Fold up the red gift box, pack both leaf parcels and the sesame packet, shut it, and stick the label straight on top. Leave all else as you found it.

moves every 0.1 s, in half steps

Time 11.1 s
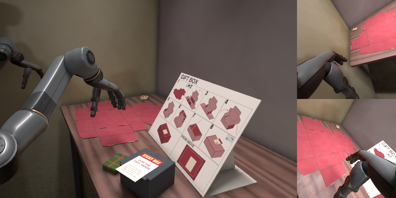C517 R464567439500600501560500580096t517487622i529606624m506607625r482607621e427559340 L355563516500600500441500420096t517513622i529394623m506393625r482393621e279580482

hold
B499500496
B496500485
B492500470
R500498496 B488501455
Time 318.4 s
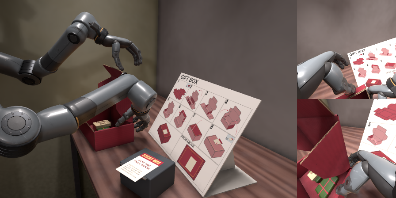C517 R482585446436572527561527574074t519501624i528591625m506591625r483591621e433550352 L484528459538591483418525448062t517492624i527414624m506414625r484414621e374541478

R498512499 L506514506499500502500
Rt497502500
hold
Rt495503500 L500500500
L497502498
R495508502t494503500 L480516487503500499500
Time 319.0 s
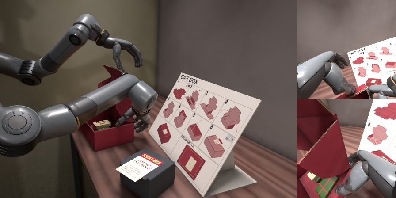C517 R482585446435571527561528574074t519501624i528591625m506591625r483591621e433550353 L484529459538591483418524448062t517492624i527414624m506414625r484414621e374542478

R493508501 L459532475504500500500e475534509
R493508501 L448534466507498499500e468540508
Rt495503500 L444530464507498499500t500501500e469538503
L445534463507498499500e470536500
Rt496503500 L447540464507498499500
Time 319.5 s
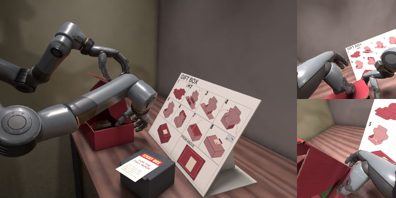C517 R482585446435571526561528574073t517501624i528591625m506591625r483591621e433550353 L472536452539591489419528448061t517491624i527414624m506414625r484414621e366552479

L452546467507500499500t500503500
L455550470509500500500
Rt496503500 L458556472509498500500t500503500
L462560474509498500500t499503500
Rt496504500 L467562477510498499500
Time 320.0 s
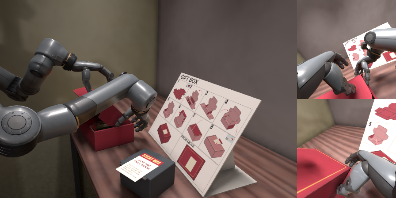C517 R482585446435571526561528574073t517502624i528591625m506591625r483591621e433550353 L459549443540592496420533449063t518493624i527414624m506414625r484414621e356561479

L470562479510498499500e469522503
L483540489
L497514498t499500499
hold
Lt499499500
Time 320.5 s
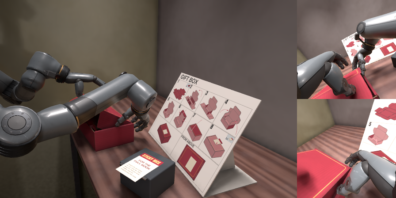C517 R482585446435571526561528574073t516502624i528591625m506591625r483591621e433550353 L454558440541591501421536450064t517494623i527414624m506414625r484414621e352565479

L503502502499500502500
Rt497503500 L506506506493500512500t498498500
L510510508486500522500
L512510507484498525500
L511512509484498525500t499498500
